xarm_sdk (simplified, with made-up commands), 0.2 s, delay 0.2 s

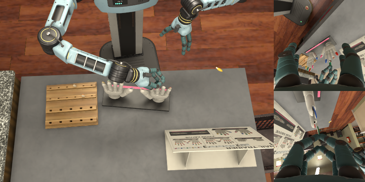R 507 74 247, 1 79 -62, -97 17 19, 0, tips 18 -6 131, 19 7 131, -19 6 130, -19 -4 130. L 344 175 275, 15 -21 -96, 81 58 0, 112, tips 18 66 131, 19 -66 131, -19 -66 131, -19 66 131. Base. Camera 994 -103 1445, -35 6 -93, 16 99 0
right.set_servo_cartesian([507.2, 73.8, 246.5, 162.9, 49.7, -113.1])
right.set_gripper_position(0)
right.move_thumb(18.5, -5.9, 130.7)
right.move_index(18.6, 7.0, 131.0)
right.move_middle(-18.6, 6.4, 130.1)
right.move_ring(-18.6, -4.1, 130.1)
left.set_servo_cartesian([343.5, 174.8, 275.4, -179.9, 15.2, 125.6])
left.set_gripper_position(850)
left.move_thumb(18.2, 66.1, 131.3)
left.move_index(18.6, -66.5, 131.4)
left.move_middle(-18.6, -66.4, 131.4)
left.move_ring(-18.6, 66.1, 131.1)
base.move(0.0, 0.0, 0.0)

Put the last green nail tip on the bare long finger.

right.set_servo_cartesian([510.7, 72.1, 244.7, 162.5, 49.7, -113.2])
right.move_thumb(18.5, 6.7, 124.3)
right.move_index(18.6, -14.3, 118.8)
right.move_middle(-18.6, -11.4, 119.9)
right.move_ring(-18.6, 14.1, 119.0)
left.set_servo_cartesian([343.5, 174.9, 275.5, -179.9, 15.2, 125.6])
left.move_thumb(18.1, 65.5, 131.3)
left.move_index(18.6, -66.4, 131.4)
left.move_middle(-18.6, -66.3, 131.4)
left.move_ring(-18.6, 66.0, 131.2)
